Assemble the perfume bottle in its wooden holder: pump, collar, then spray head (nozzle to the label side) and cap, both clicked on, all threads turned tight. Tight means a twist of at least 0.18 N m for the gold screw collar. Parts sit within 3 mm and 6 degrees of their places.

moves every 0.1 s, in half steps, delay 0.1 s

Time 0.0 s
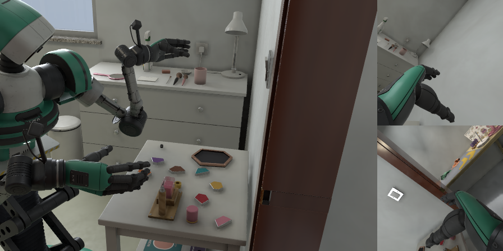C524 R469604429560508580580506440096t515488623i521606624m504606625r487607622l472604602e360655429 L503569563599510500499512401096t515512623i521394624m504394625r487393622l472396602e452644575

hold
Lm500502500
Li498500500m500519499r500511501l500502501
Li496500500m500544485r500542494l502524507
Li495500500m502555462r502563467l506554496
Lm502541456r503551448l507561468
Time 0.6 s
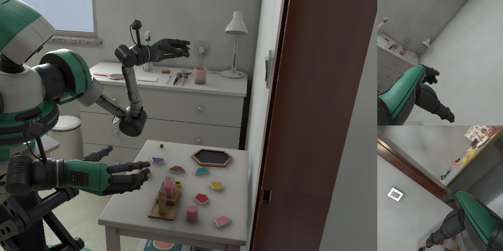C524 R469604429560508580580506440096t515488623i521606624m504606625r487607622l472604602e360655429 L503569563599510500499512401086t515512623i518395624m504428617r487423620l473411608e452644575

Li498500500m502518469l505539455
Ll501511465
Lm500501494l500499484
Li500501500m500500495r500499495l500499494
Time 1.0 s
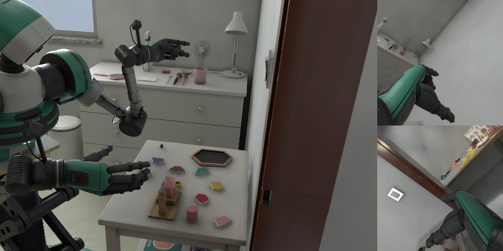C524 R469604429560508580580506440096t515488623i521606624m504606625r487607622l472604602e360655429 L503569563599510500499512401072t515512623i516395624m506457579r490460571l478462564e452644575

L501500478499508503500t500494501i500506501l501500497e499508468
L503498447499522505500t500489501i500511501e495516419
L502496423500530507500t500488501i500515501r500500499e489516397
L499498418500534507500t500487500i500514500e491506416
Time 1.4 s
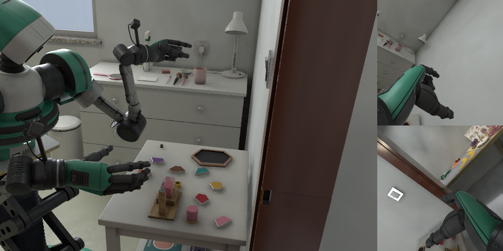C524 R469604429560508580580506440096t515488623i521606624m504606625r487607622l472604602e360655429 L503569555599513489488511401059t515504624i516404625m506456574r490460566l479461560e452646567

L495498419500534507500t500487500i500513500e498496443
L491498421501534509500t500487500i500513500e501490455
L485498422501532509500t500487500i500512500e500488458
L481498423502534508500t500489500i500512500e498490459
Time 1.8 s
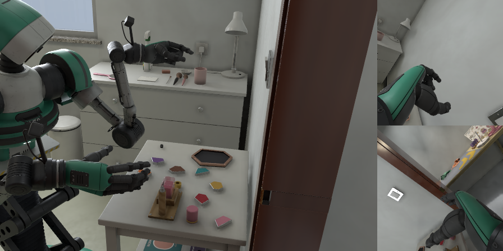C524 R469604429560508580580506440096t515488623i521606624m504606625r487607622l472604602e360655429 L502568536592519465463510408035t515489624i516421625m506457574r490460566l479461560e451645552

L480498421502534508500t500490500i500506500e498490459
L483498422502534508500t500491500i500504500e497488457
L485498422502534508500t500501500e494488459
L489498420502532508500t501491498i501514497m500500499r500500498l500499498
